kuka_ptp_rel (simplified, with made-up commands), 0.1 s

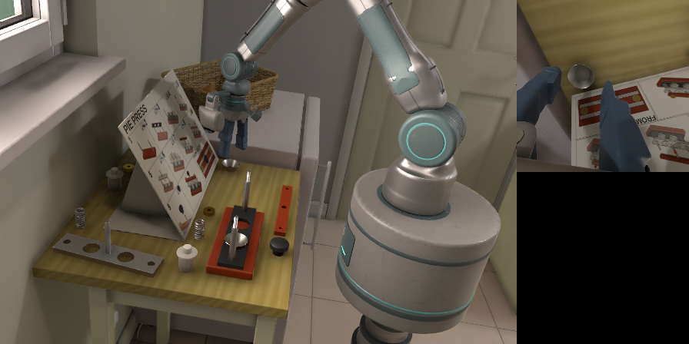R joints 25 36 109 10 35 -3, 518 -199 72, 6 8 -100, 50 86 10, 64. Torso joints 170. Base. Camera 348 1070 710, 5 -88 -47, -99 -11 11

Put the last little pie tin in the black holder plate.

PTP_REL {A1 0.28, A2 0.78, A3 -0.22, A4 0.14, A5 -0.53, A6 -0.45}
